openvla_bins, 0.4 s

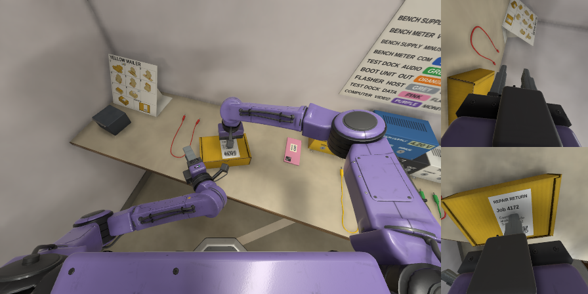R 39 -10 742, 0 55 83, 99 -9 6, 0. L -120 24 630, -45 -66 61, -2 -67 -74, 34. Base. Head 0 56. Camera 687, 0 -56 -83

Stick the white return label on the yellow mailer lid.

131 150 115 128 128 127 0 128 128 128 128 128 128 93 128 128 128 128 128
